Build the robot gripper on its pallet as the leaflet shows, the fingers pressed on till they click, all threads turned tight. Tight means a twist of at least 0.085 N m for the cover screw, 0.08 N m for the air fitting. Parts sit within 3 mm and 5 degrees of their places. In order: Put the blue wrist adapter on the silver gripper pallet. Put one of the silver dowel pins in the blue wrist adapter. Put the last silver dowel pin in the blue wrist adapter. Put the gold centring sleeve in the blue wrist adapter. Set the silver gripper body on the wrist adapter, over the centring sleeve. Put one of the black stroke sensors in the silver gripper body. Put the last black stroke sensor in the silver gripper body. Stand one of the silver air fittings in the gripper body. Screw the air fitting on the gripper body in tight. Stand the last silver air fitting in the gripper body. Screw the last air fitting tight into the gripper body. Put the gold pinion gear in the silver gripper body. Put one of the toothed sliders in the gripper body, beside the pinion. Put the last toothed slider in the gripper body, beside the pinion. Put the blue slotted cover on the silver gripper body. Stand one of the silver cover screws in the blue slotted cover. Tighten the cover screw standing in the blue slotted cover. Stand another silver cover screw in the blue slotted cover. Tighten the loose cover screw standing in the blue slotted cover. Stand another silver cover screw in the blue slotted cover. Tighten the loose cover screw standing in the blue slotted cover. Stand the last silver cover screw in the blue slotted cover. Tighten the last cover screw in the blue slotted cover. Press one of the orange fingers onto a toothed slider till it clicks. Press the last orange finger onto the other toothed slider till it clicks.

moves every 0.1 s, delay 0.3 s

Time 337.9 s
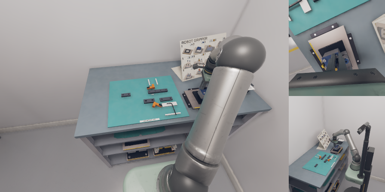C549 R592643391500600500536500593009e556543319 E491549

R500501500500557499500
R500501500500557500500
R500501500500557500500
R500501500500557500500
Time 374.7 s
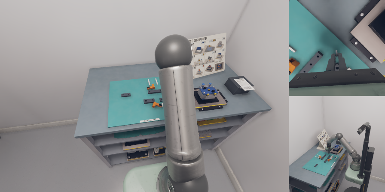C549 R551656395506599509583500444009e517544323 E491549

R500473500502507508500
R503462499503512513500
R505458499504516517500
R510454498503518520500
R515453497502519522500
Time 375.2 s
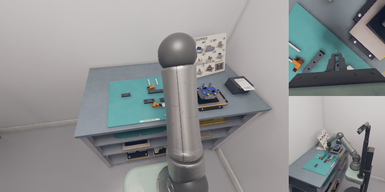C549 R551646395496599512576511436009e522539319 E491549

R522456496501519522500
R530462494500518522500
R537470494498517523500
R542479493497517523500
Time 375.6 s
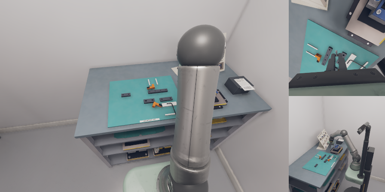C549 R558626394470593520548533419009e533534311 E491549

R546488492496516523500
R547494491495515523500
R548500492494514524500
R548505491493513524500
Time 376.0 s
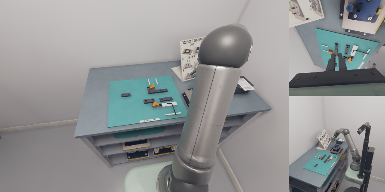C549 R573616391449582527517540410009e548537314 E491549

R547510491492512524500e549538517
R545514492492511524500e552541510
R539520493492509523500e557540498
R534524493492507521500e556539489
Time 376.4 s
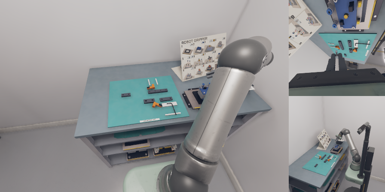C549 R594616387429562533484531406009e568550321 E491549

R524527496492506518500e546536488
R515528498494505514500e535531490
R507526499496503509500e524524492
R503523499497502506500e516518494
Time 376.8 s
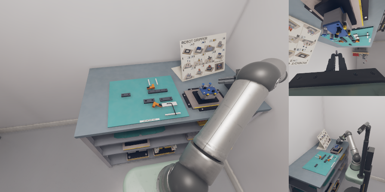C549 R611624384416541536466511407009e591568318 E491549

R501518500e510512497
R501513500
R499507500
hold
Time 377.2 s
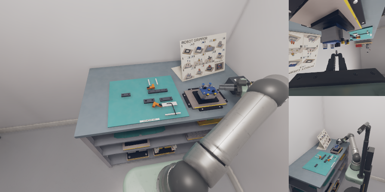C549 R614635383412531537461500408009e599576315 E491549

R500500500
hold
hold
R499501500
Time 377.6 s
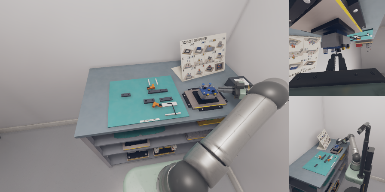C549 R614638383413531537461500408009e600577316 E491549

R499503501
R499504501
R500505500
R500505500
R500504500
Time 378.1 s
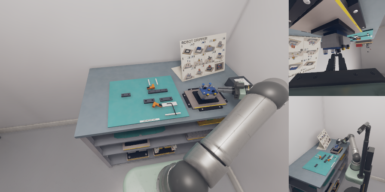C549 R613639384413531537461500408009e600578316 E491549

R500504500
R500504500
hold
hold
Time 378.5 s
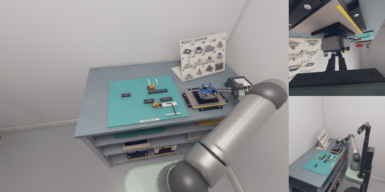C549 R613641384413531537461500408009e600579316 E491549

R500502500500500500510
R500502500500500500507
hold
hold
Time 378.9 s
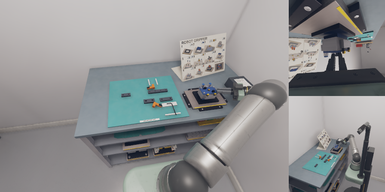C549 R613641384413531537461500408017e600579316 E491549

R502497499501499498500
R506491497504498496500
R506489497510495491500
R503494499519491483500
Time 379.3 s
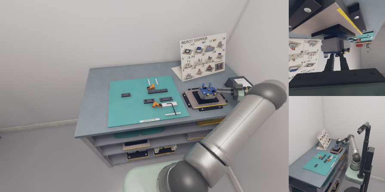C549 R614640383413532537462502408016e600579316 E491549

R500497500524487478500
R500498500525484476500
R500499500525483477500
R500499500524482477500
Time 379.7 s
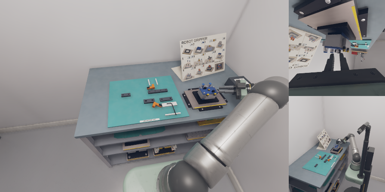C549 R615638383417542535477532408016e598573315 E491549

R500499500523480477500
R500498500522478478500
R500498500521477479500
R500498500521477479500
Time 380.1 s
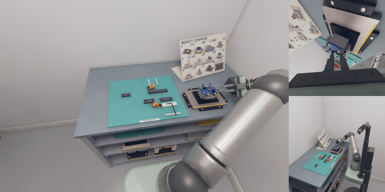C549 R615637383426560531525567430016e594566313 E491549

R500498500520476479500
R500499500518474479500
R500499501517473480500
R499498500516472481500
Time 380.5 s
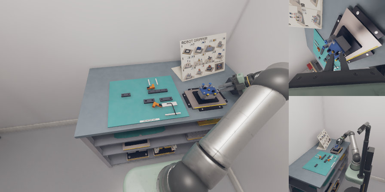C549 R615637383436571528562570464016e590560312 E491549

R500499499515471481500
R500498500514470481500
R500499500512469482500
R500498500511468483500
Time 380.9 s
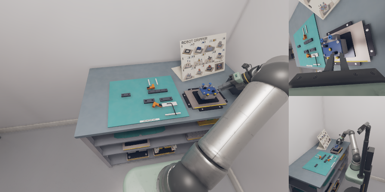C549 R615636383448583522586550512016e586554311 E491549

R499499501510468483500
R499499500509467483500
R499498500507466484500
R500499500505466485500
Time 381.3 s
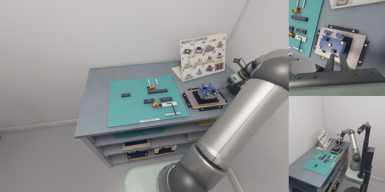C549 R615636383463592516578521559016e582550309 E491549

R499499501504466486500
R499499501503465486500
R499500501501464487500
R499500501500465487500
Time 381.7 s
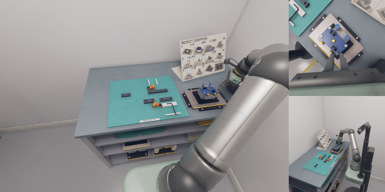C549 R615635383478597509539500592016e578547309 E491549

R499501500499468489500
R499503500498472491500
R500505501498481494500
R499502500499492497500
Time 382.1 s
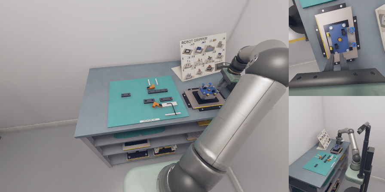C549 R614635383496600501481498598016e574545309 E491549

R500500499500498499500
R500500500
hold
hold
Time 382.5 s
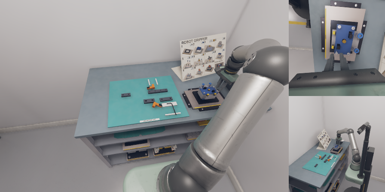C549 R614636383500600500469500595016e573544310 E491549

R500504500
R500508500
R500510500
R501509500
R501508500
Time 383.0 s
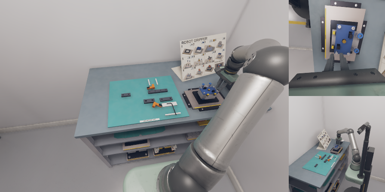C549 R614638383500600500469500595016e574545310 E491549

R500507500
R500505500
R500502500500500500484
hold
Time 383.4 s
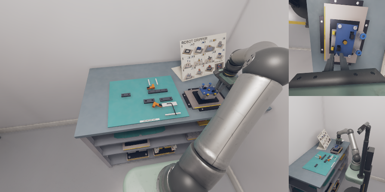C549 R614642383500600500469500595016e574546311 E491549

hold
hold
R500500500500504500500
R500500500500521500500
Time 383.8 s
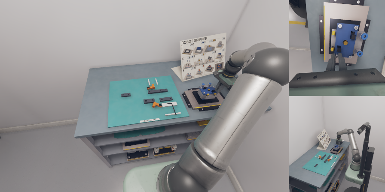C549 R614642383500600500469500595009e575546311 E491549

R500501500500538500500
R499501500500546500500
R499501500500548500500e486500509
R499501500500548500500
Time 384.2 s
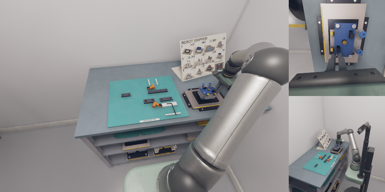C549 R614642383500600500491500600008e573546312 E491549

R500501500500545501500
R500501500500535501500
R500501500500525500500
R500501500500522500500
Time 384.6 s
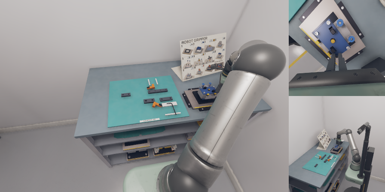C549 R614642383500600500559500581008e567546316 E491549

R500501500499522500500
R500501500499524500500
R500501500500529500500
R500501500500541500500
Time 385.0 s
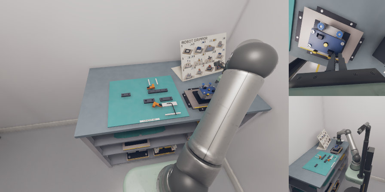C549 R614642383500600500586500550008e565546317 E491549

R500501500500552500500
R500501500500556500500
R500501500500557500500
R500501500500558500500
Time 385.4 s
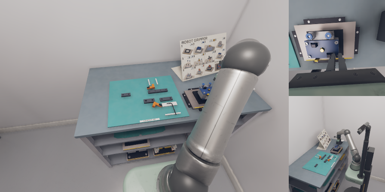C549 R614642383500600500599500487008e561546320 E491549

R500501500500558500500
R500501500499557500500
R500501500500558500500
R500501500500558500500
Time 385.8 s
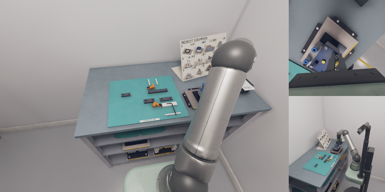C549 R614642383500600500562500422008e556547324 E491549

R500501500500556500500
R500501499500551500500e487508512
R500501499500543500500
R500501499500525500500
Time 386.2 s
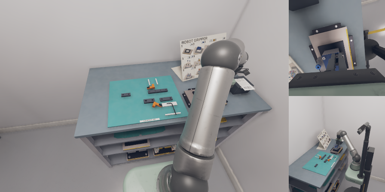C549 R614642383500600500479500402008e551550328 E491549

R500501499500509500500
hold
hold
R500501499499499500510
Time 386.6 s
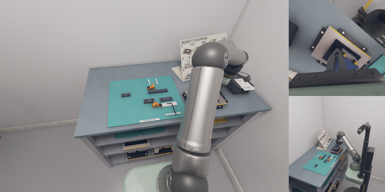C549 R614642383500600501433500426008e547552331 E491549

R500501500499499500506
R500501500
hold
R500499500500499500500
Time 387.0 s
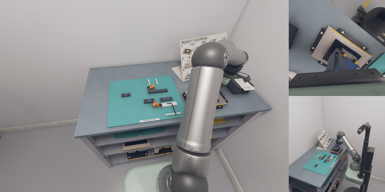C549 R614642383500600500433500426018e547552331 E491549

R500497500500493500500
R500494500500485500500
R501493500500473500500
R500494500500461500500
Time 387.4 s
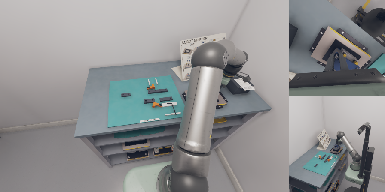C549 R614642383500600500435500424014e548552331 E491549

R500496500501454500500
R500497500500450500500
R500499500500449500500
R500500501500449500500
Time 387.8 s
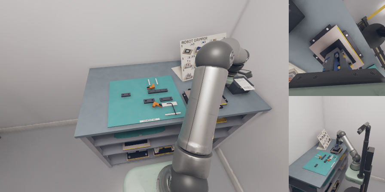C549 R614640383500600500477500403014e551549327 E491549

R500500500500449500500
R500499500500449500500
R500500500500449500500
R500500500500449500500
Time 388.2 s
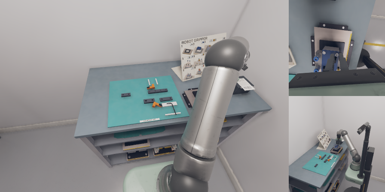C549 R614639383500600500552500415014e556547323 E491549

R500500500500449500500
R500499500500449500500
R500500500500450500500
R500500500500449500500
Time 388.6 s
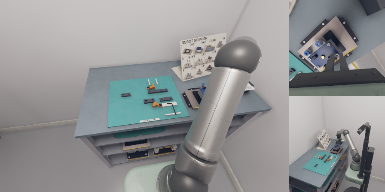C549 R614639383500600500599500486014e561545319 E491549

R500500500500449500500
R500500500500449500500
R500500500500449500500
R500500500500449500500
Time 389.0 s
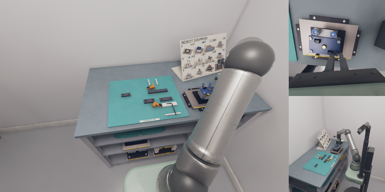C549 R614639383500600500586500552014e566545316 E491549

R500503500500451500500
R500506500500454500500
R500507500500464500500
R500506500500475500500e504501500
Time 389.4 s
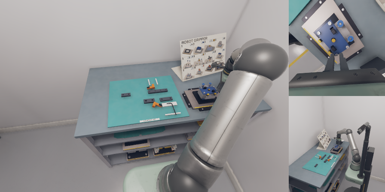C549 R614639383500600500525500597014e571545313 E491549

R500504500501484500500e501500500
R500502500501490500486
R500501500500495500500
R500500500
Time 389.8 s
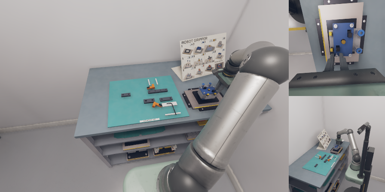C549 R614642383500600500473500596014e573546312 E491549

hold
R500500500500503500500
R500500500500519500500
R500501500500536500500
